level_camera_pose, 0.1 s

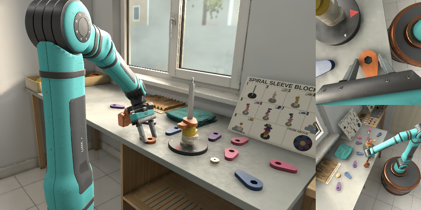R -23 448 1008, 32 91 -28, -66 -1 -75, 55. Base. Camera 467, 1 28 96, 100 -3 0
R494612502532591472434499425055 B500500500

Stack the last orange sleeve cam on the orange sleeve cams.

R494612502532591472435500424049
